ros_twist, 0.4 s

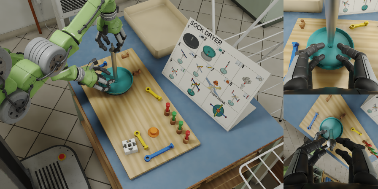R 504 28 260, 0 0 -100, 73 -69 0, 26, tips 18 -21 146, 18 21 146, -18 21 146, -18 -21 146. L 468 26 69, 76 -1 -65, 0 -100 1, 31, tips 19 24 147, 18 -24 147, -18 -24 147, -18 24 146. Base. Camera 190 -810 1108, 29 53 -80, 88 -47 0

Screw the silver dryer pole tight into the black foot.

right_twist: {linear: {x: 0.004, y: -0.002, z: -0.042}, angular: {x: 0.00, y: 0.00, z: -0.01}}
right_gripper: {position: 0.026}
right_thumb: {thumb_x: 0.000, thumb_y: 0.000, thumb_z: 0.000}
right_index: {index_x: 0.000, index_y: 0.000, index_z: 0.000}
right_middle: {middle_x: 0.000, middle_y: 0.000, middle_z: 0.000}
right_ring: {ring_x: 0.000, ring_y: 0.000, ring_z: 0.000}
left_twist: {linear: {x: 0.000, y: 0.003, z: -0.011}, angular: {x: 0.01, y: -0.03, z: 0.00}}
left_gripper: {position: 0.031}
left_thumb: {thumb_x: 0.000, thumb_y: 0.000, thumb_z: 0.000}
left_index: {index_x: 0.000, index_y: 0.000, index_z: 0.000}
left_middle: {middle_x: 0.000, middle_y: 0.000, middle_z: 0.000}
left_ring: {ring_x: 0.000, ring_y: 0.000, ring_z: 0.000}
cmd_vel: {linear: {x: 0.000, y: 0.000}, angular: {z: 0.000}}
